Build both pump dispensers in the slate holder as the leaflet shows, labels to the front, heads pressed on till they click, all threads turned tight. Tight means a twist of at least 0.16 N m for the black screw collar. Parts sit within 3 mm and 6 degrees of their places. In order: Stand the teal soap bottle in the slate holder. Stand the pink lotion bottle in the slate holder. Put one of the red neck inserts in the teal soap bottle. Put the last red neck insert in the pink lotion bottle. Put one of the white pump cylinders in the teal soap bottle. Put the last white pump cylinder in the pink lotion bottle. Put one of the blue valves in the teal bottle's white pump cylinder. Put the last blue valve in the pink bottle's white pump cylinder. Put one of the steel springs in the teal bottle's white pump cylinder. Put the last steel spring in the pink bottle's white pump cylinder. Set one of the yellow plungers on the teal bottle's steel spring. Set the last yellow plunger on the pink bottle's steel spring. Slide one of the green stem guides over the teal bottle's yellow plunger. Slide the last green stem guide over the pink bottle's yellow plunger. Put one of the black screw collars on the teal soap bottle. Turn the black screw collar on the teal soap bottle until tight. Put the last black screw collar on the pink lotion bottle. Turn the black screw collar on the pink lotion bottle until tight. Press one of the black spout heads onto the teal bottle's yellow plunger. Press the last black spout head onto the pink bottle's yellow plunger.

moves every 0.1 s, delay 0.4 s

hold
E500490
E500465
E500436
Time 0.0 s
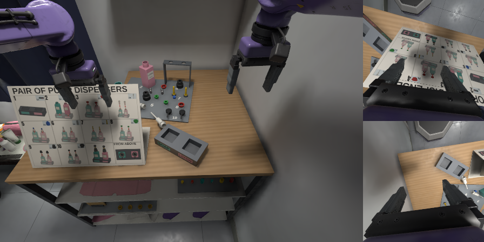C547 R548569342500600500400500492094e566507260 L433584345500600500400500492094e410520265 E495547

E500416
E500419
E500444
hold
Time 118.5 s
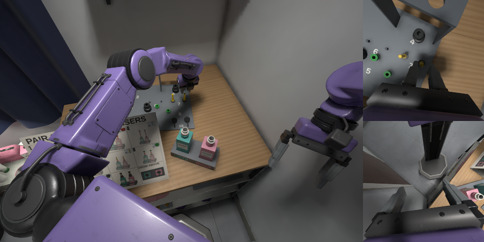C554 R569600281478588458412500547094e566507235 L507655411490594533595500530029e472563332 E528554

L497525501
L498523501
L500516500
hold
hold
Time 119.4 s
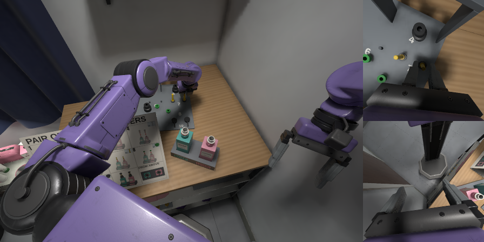C554 R569600281478588458412500547094e566507235 L506663412490594533595500530029e473570332 E528554

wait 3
L500485500
L500469499500499500500
L503449495500495500500
L507440487500488500500
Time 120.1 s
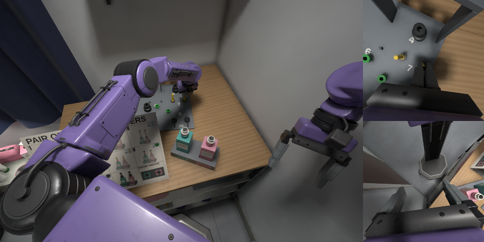C554 R569600281478588458412500547094e566507235 L506663412490594532595500530009e473570332 E528554

L516441474500475500500
L523449460499462501500
L525457446499454501500
L522460436499453501500e525464472
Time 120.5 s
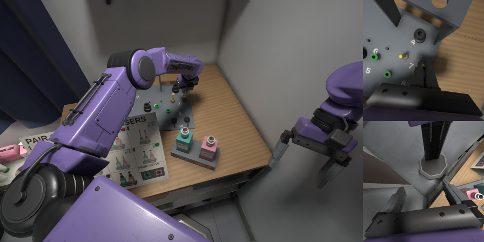C554 R569600281478588458412500547094e566507235 L507652411489594532594500533009e472563331 E528554

L512463428499457501500e515456468
L502465423499463501500e506451465
L493468420499468501500
L489471419499472500500
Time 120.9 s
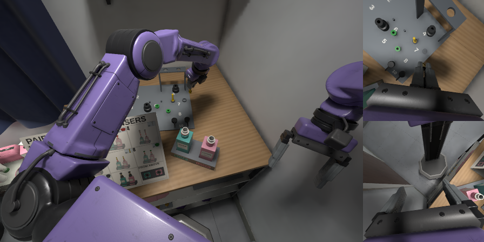C554 R569600281478588458412500547094e566507235 L514635397477594525573499569009e478549325 E528554

L488472419498473500500
L488473420498474501500
L489474423498475501500
L489479430498477501500
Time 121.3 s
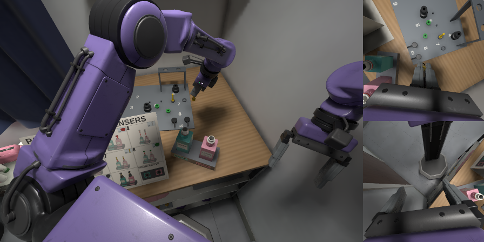C554 R569600281478588458412500547094e566507235 L514623372469594514537498593009e482532313 E528554

L492493448498483501500
L495507467499489501500
L498512485
L500508495499498500500
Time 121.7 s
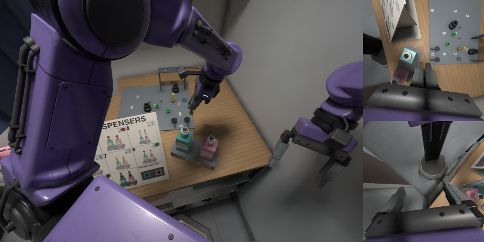C554 R569600281478588458412500547094e566507235 L510613343466594503506499600009e478514293 E528554

hold
hold
hold
hold
